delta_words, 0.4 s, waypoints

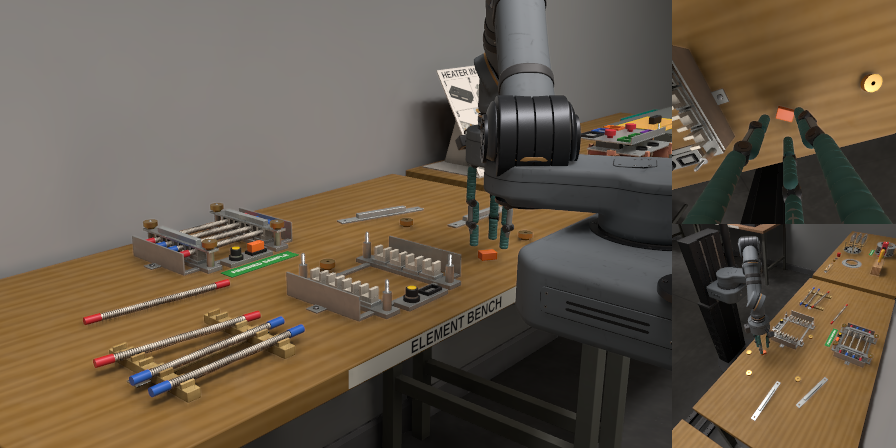R 273 442 1373, 0 100 1, 32 -1 95, 45. Base. Camera 487, 0 29 96, 100 1 0

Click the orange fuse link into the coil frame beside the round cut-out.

R left 1 up 1 away 6 tipnear 2 ccw 45 B500500500
